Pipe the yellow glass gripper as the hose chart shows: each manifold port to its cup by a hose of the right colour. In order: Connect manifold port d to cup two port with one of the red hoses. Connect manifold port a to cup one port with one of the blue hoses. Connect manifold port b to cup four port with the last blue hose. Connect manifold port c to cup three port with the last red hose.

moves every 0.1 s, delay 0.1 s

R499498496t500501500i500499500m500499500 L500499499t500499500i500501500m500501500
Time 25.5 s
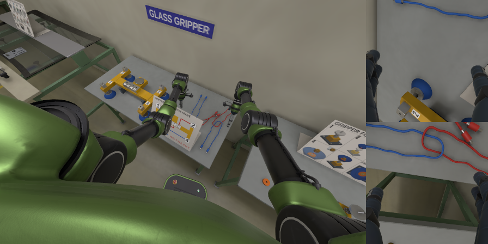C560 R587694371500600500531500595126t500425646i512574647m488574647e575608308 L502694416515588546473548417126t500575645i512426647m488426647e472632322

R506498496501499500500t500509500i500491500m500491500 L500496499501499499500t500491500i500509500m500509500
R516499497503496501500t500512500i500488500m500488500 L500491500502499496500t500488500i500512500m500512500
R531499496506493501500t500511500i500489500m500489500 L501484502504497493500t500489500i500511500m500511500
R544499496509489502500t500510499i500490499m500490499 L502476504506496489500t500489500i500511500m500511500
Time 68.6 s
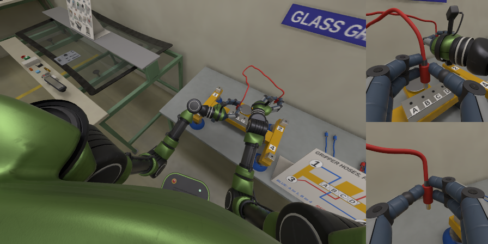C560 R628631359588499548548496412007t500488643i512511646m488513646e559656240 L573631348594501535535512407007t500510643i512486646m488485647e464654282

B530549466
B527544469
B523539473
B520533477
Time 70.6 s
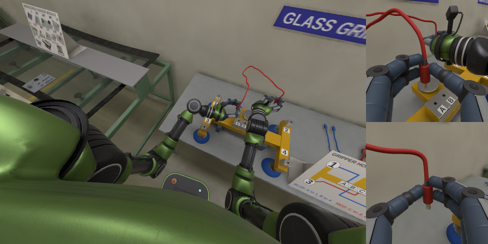C560 R628631359588499548548496412007t500488643i512511646m488513646e560656238 L573631348594501535535513407007t500510643i512486646m488485647e465654279

R507504498499499500500 L507504496
R516510496498499500500 L516509493500500499500
R527518494496498500500 L528514489500501498500
R535523492495497500500 L537518486
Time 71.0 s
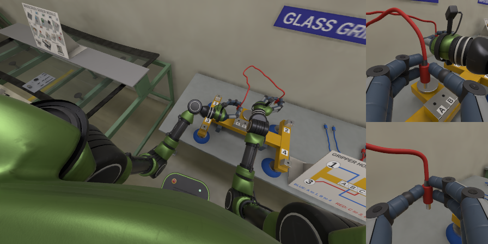C560 R631632358587500549549495413007t500488643i512511646m488513646e561656238 L576632347594501535535513407007t500510643i512486646m488485647e466654279

R543527490495496500500 L545522482499501498500
R549529488496496500500 L551524480499500498500
R553528485 L554526478499500498500
R554527482500498500500 L555527478
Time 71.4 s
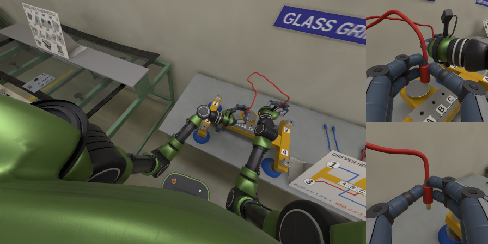C560 R644641356585502552552490415007t500488643i512511646m488513646e563656239 L590639342594499534534511407007t500510643i512486646m488485647e471653280

R553526480502499500500 L553528479
R551525479504501499500 L549529481501500500500
R545523480505503499500 L542528485502500501500
R538521483505504499500 L534526489
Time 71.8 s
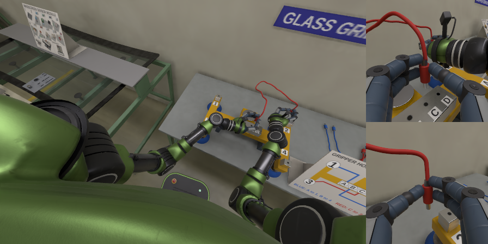C560 R660650350585501553553492416007t500488643i512511646m488513646e567655240 L606648336594498534534511407007t500510643i512486646m488485647e479651282

R527518487505505499500 L525522494501500502500
R519514491 L517518497
R510509495502503499500 L509512499501499501500
hold
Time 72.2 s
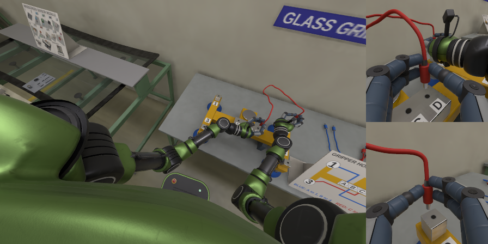C560 R669655346587498549549495413007t500488643i512511646m488513646e569655241 L614655334594499535534513407007t500510643i512486646m488485647e484649284

R501501498
L499499499500500500500
hold
hold
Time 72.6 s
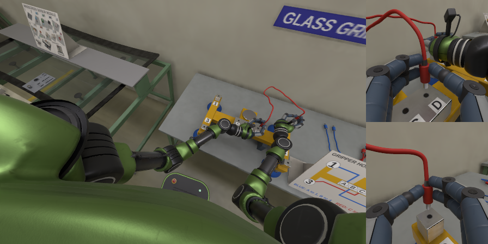C560 R670656346587497549548495413007t500488643i512511646m488513646e569655242 L615656334594499535535513407007t500510643i512486646m488485647e484648284

hold
hold
R498498500
R497498500 L499498500
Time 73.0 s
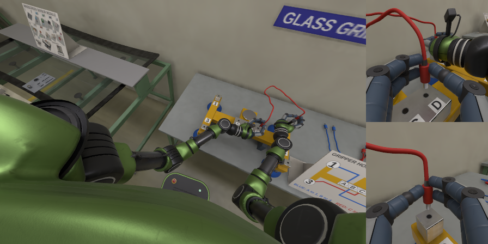C560 R670656346587497548548495413007t500488643i512511646m488513646e569655242 L615656334594499535535513407007t500510643i512486646m488485647e484648284

hold
hold
hold
hold
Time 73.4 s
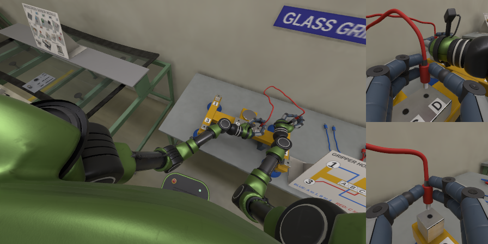C560 R670656346587497548548495413007t500488643i512511646m488513646e569655241 L615656334594499535535513407007t500510643i512486646m488485647e484648284

R499502499501500499500 L498503499
R500506498 L497506499
R500509498 L497509499
R500509498 L498509499
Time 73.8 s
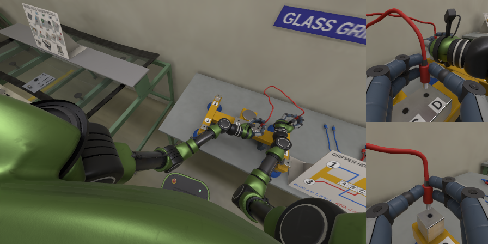C560 R670657346587497549548495413007t500488643i512511646m488513646e569655242 L615657334594499535535513407007t500510643i512486646m488485647e484648284

R499508499 L498508499
R499507499 L499507499
R498507499 L499507499
R498506499 L499507499
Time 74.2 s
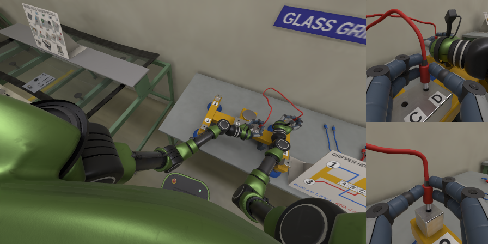C560 R670660346587496548548496413007t500488643i512511646m488513646e569655242 L615660334594499535535513407007t500510643i512486646m488485647e484648284

L499505499
R499502499
hold
hold
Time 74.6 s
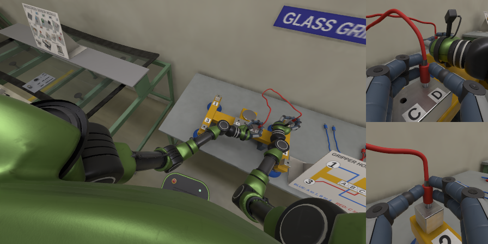C560 R670662346587496548548496413007t500488643i512511646m488513646e570655242 L615661334594499535535513407007t500510643i512486646m488485647e485648284

hold
hold
R499504500500500501500 L499504500499500501500
R499507500500500502500 L499507500
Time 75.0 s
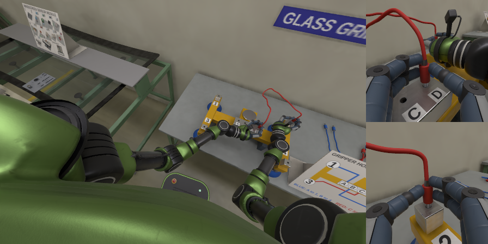C560 R670662346587496548548496413007t500488643i512511646m488513646e570655242 L615661334594499535535513407007t500510643i512486646m488485647e485648284

R499510500 L499511500
R499513500 L499514499
R500513500 L499515499
R499516500499500501500 L498516499
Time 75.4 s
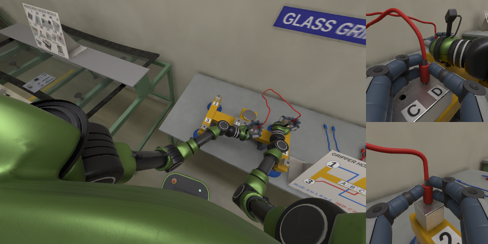C560 R671664346587497548548496413007t500488643i512511646m488513646e571655243 L616663335594499535535513407007t500510643i512486646m488485647e486648285

R499518500 L498518500
R500519500 L499520500
R500518500
L499516500
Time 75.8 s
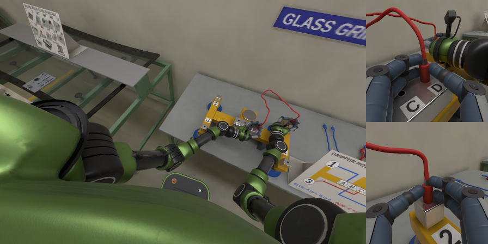C560 R672665347587496548548496412007t500488643i512511646m488513646e572655244 L617665335594497535535513407007t500509643i512485647m488485647e488647287

hold
hold
hold
R499511499500500501500 L499511500499500502500
R499506500500500500500t500525486i500477488 L499506499500500501500t500474484
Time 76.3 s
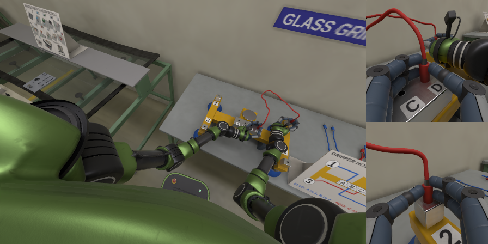C560 R672665347587495548548496412007t500488643i512511646m488513646e573655245 L617665336594497535535513407007t500509643i512485647m488485647e488647287

R499502500t500519491i500484492m500482492 L499503499t500481490i500518492m500519491
R498499499t500504499i500497498m500495498 L498500499500500500500t500497498i500506497m500507496
R492498496500500501500t500493502i500507500m500504500 L492499497t500509502i500497500m500498499
R486497492t500492502i500508500m500505500 L484498494t500511502i500496500m500497499
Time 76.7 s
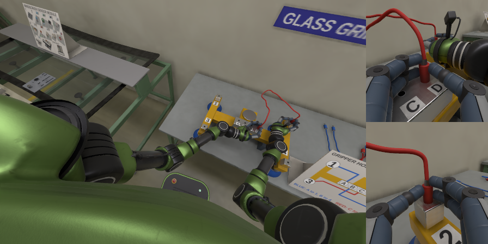C560 R671665346587495548548496412009t500487643i512512646m488514647e570655242 L615664335594497535535514407009t500511643i512485647m488484647e486648285

R476492485t500491502i500508500m500505499 L473495489t500511502i500496500m500496500
R468483479i500507500m500505500 L464489486t500508501i500495500m500495500
R464469475t500496500m500504500 L458481485i500496500
R465455473t500498500i500502500 L458473486t500502500
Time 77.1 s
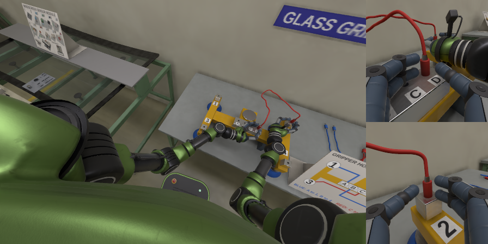C560 R663662342587496548548496412025t500479645i512521646m488520646e562656235 L607663331594498535535513407025t500522645i512480646m488480646e476652279

R475438474 L465463490
R486425476500500498500 L474455494
R499417479498498493500 L486448499503501500500
R510416482494496485500 L496445503506502499500
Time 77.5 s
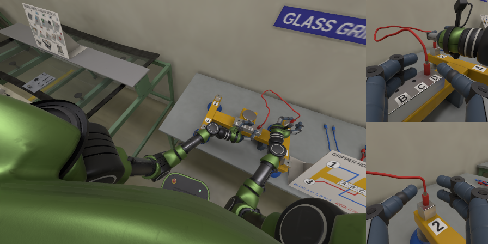C560 R656644334587495549549496413028t500477645i512522646m488522646e558657229 L598652329594498535535514407028t500523645i512478647m488478646e469655275

R519422486489493475500 L505447507509503499500
R525431489485491467500 L511451509512504499500
R528442491483489461500 L515457511514505499500
R530450493481489459500 L518461511516505499500
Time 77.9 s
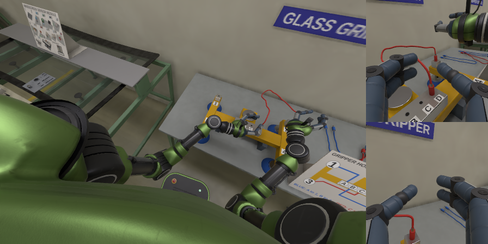C560 R662620331580480557551473418028t500477645i512522646m488522646e565656234 L599636331595494531532522408028t500523645i512478647m488478646e474653279

R531459494479489458500 L519466512516505499500
R532466496478489459500 L520469512516505499500
R532473496476489459500 L520472512516505499500
R533477497475490460500 L521475512516504499500
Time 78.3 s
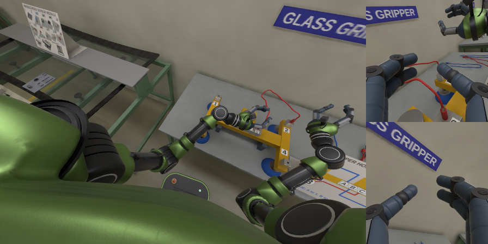C560 R671607329559463572540436434028t500477645i512522646m488522646e579653240 L605625334596488525527537411028t500523645i512478647m488478646e482649286

R533482497473490461500 L522477512517504499500
R534485498472491462500 L522478513517504500500
R534489498470492463500 L523480513517505500500
R535492498469493464500 L523481513517505501500
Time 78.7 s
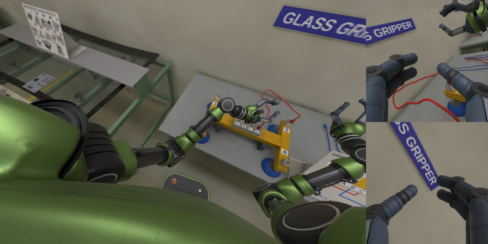C560 R681602329535465587512410459028t500477645i512522646m488522646e596646245 L612618338597484518524552418028t500523645i512478647m488478646e489643293

R535495499467494466500 L524483514517504501500
R536498499466495467500 L524483514517504501500
R536500500464496469500 L525484514517504501500
R537501499462497471500 L526484514518504501500
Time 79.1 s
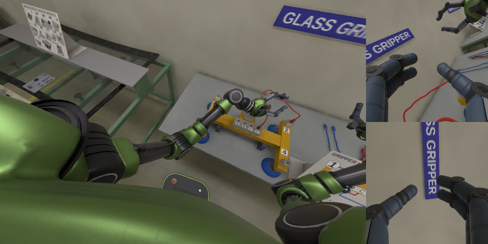C560 R692602330519487597478403492028t500477645i512522646m488522646e611637249 L620613342598482510520567428028t500523645i512478647m488478646e497636299

R538502500460499473500 L527484515518504502500
R538502500458501476500 L527483516519504502500
R538501500458503479500 L527482516519503502500
R537498500459505482500 L526480516518503503500
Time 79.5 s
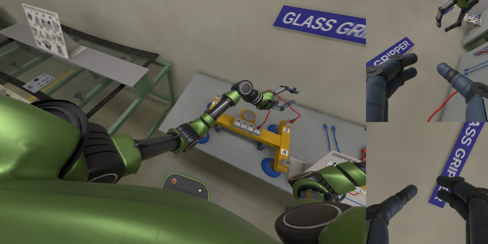C560 R704604330519523595451418530028t500477645i512522646m488522646e621625256 L629609347598482502515580442028t500523645i512478647m488478646e506626306

R535494499462506486500 L524479514517502503500
R532490499466507489500 L521477513515502503500
R526487498471507492500 L517478510513502502500
R520485497477507494500 L513479508510501502500
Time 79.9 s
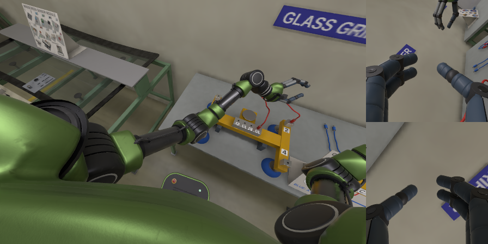C560 R716604329529555578443444560028t500477645i512522646m488522646e627612265 L636603351599485496512589456028t500523645i512478647m488478646e513615310

R512488498485505497500 L507485505
R506492498
R501496499497502499500
L499497499501500500500
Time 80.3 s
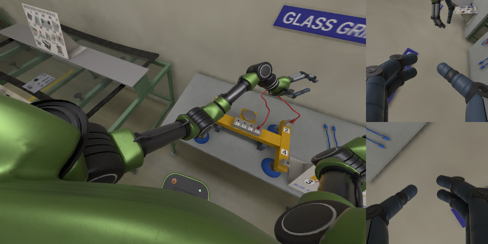C560 R720601328535566567445457571028t500477645i512522646m488522646e629606269 L639599353599487494510592462028t500523645i512478647m488478646e515611311

hold
hold
hold
B501498500
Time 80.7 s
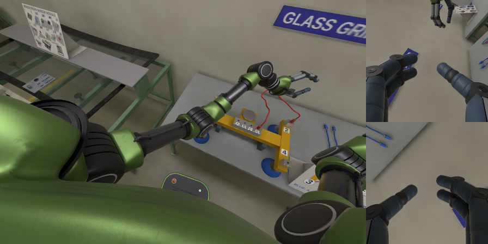C560 R721601328536566566445458572028t500477645i512522646m488522646e629606269 L640598353599487494510592463028t500523645i512478647m488478646e515611312

B502494499
B504489499
L500500499 B506484498
B507480498
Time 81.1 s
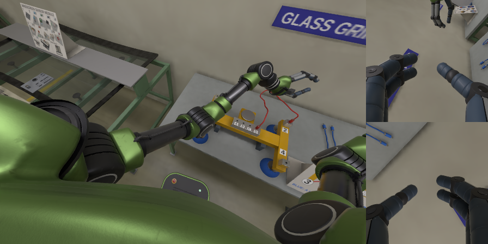C560 R721600328536566566445458572028t500477645i512522646m488522646e629606269 L640598353599487494510592463028t500523645i512478647m488478646e515610312

B509476497
B510471497
B512467496
B513463496
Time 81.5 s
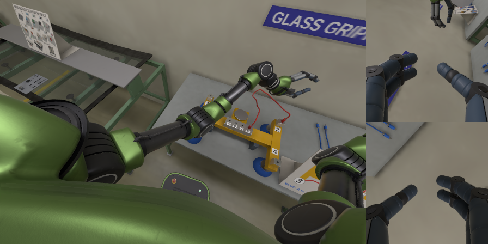C560 R721600328536566566445458572028t500477645i512522646m488522646e630606269 L640598353599487494510592463028t500523645i512478647m488478646e516610312

B515460495
B516456495
B517453495
B518450495
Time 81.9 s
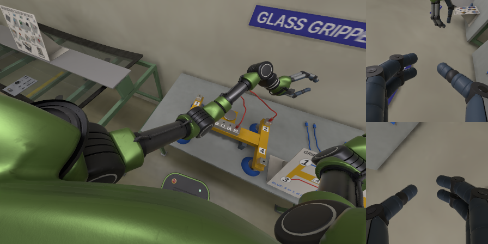C560 R721601328536566566445458572028t500477645i512522646m488522646e629606269 L640598353599487494510592463028t500523645i512478647m488478646e516610312

B519447494
B519444493
B520442493
B521440493
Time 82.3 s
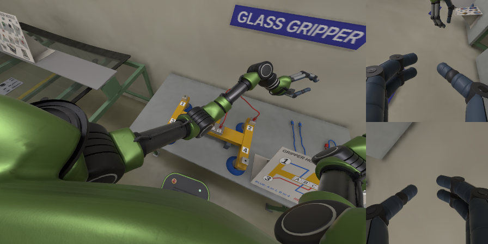C560 R721601328536566566445458572028t500477645i512522646m488522646e629606269 L640598353599487494510592463028t500523645i512478647m488478646e516610312

B522439493
B522438493
B523437493
R498498499 B523436493
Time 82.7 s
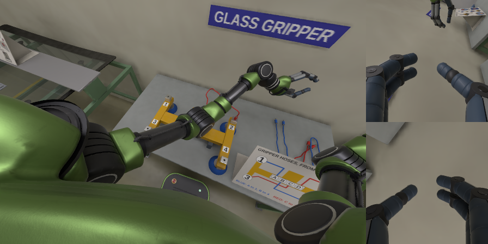C560 R721601328536566566445457572028t500477645i512522646m488522646e629606269 L639598353599487494510592463028t500523645i512478647m488478646e515611312

B523435493
B523435493
B523436493
B522437493
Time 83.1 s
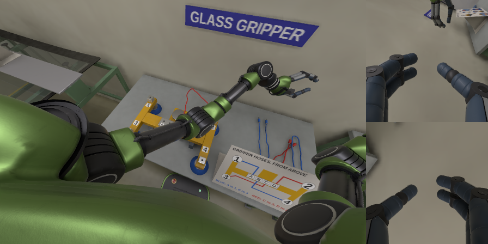C560 R721601328536566566445457572028t500477645i512522646m488522646e629606269 L639598353599487494510592463028t500523645i512478647m488478646e515611312

B522438493
B522440493
B521441493
B520443493
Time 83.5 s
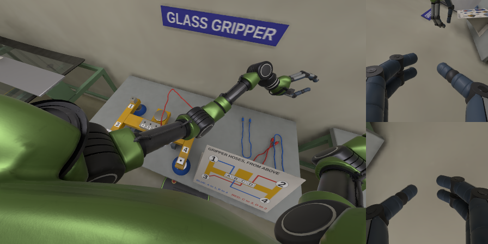C560 R720601328536566566445457572028t500477645i512522646m488522646e629606269 L639598353599487494510592463028t500523645i512478647m488478646e515611312

B519445494
B519448494
B518451495
B516454495
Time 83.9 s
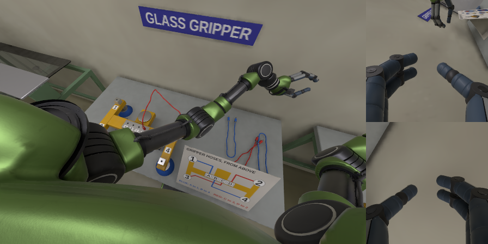C560 R720601328536566566445457572028t500477645i512522646m488522646e628606269 L639598353599487494510592463028t500523645i512478647m488478646e515611312

B515458495
B514461495
B513465496
B511469497
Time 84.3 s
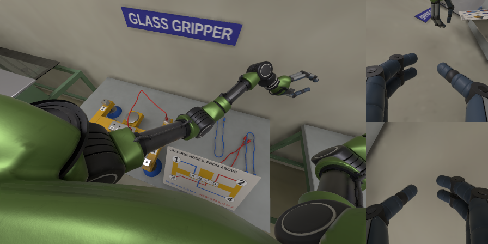C560 R720601328536566566445457572028t500477645i512522646m488522646e628606269 L639598353599487494510592463028t500523645i512478647m488478646e515611312

B509473497
B508477497
B507482498
B505487499
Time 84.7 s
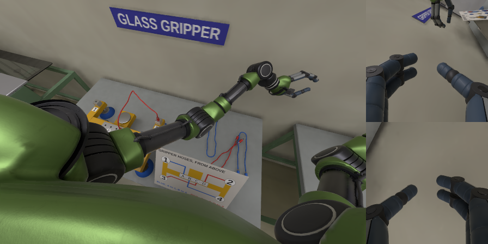C560 R720601328536566567445457572028t500477645i512522646m488522646e628606269 L639598353599487494510592463028t500523645i512478647m488478646e514611312

B503491499
hold
hold
hold
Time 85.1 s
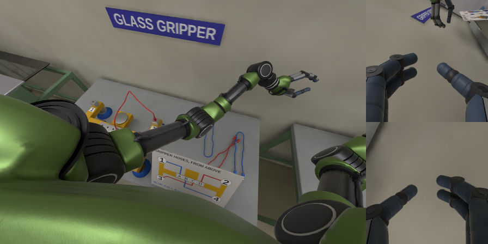C560 R720601328536566566445457572028t500477645i512522646m488522646e628606269 L639598353599487494510592463028t500523645i512478647m488478646e515611312

hold
hold
hold
R492506501499499500500 L493507501502500502500
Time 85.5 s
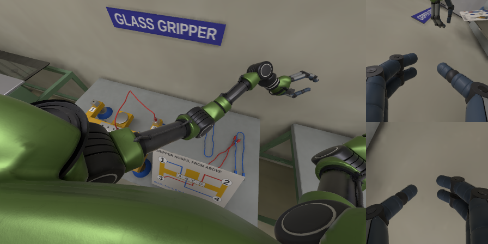C560 R721601328536566566445457572028t500477645i512522646m488522646e629606269 L640598353599487494510592463028t500523645i512478647m488478646e515611312

R483512504498498501500 L486516502505501504500
R471521508495496501500 L478528505509501507500
R464527511494494502500 L472536507512502510500
R457534514491491502500 L466547509516503514500
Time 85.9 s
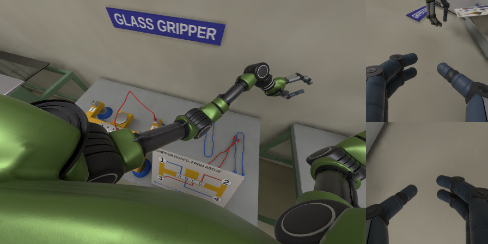C560 R714606330533568565443460571028t500477645i512522646m488522646e625611270 L635606355600494493504595470028t500523645i512478647m488478646e512614312

R453539515489489503500 L461554510519505518500
R450542516487487503500 L456561512522506522500
R448544516485486503500 L452563513523507525500
R448544517484484503500 L448564515524508528500
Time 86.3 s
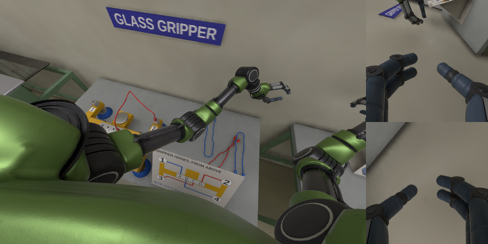C560 R700619335523577559435467569028t500477645i512522646m488522646e617619272 L623624358598516488483598491028t500523645i512478647m488478646e507620311

R448544517483483503500 L445563516524509530500
R449543517483483502500 L443561516522509532500
R449543517482482502500 L441559516521510533500
R448543517482482502500 L438556516519510535500
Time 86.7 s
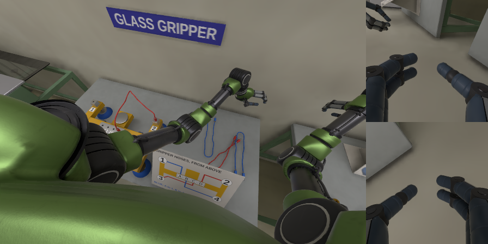C560 R684633340512587547424477561028t500477645i512522646m488522646e609625275 L606644363586549487453586518028t500523645i512478647m488478646e504624311

R448544517481481501500 L436553517518510537500
R446545518481481501500 L434549517517510538500
R444547518480480500500 L432546517515510540500
R441549520480480500500 L431542515513509541500
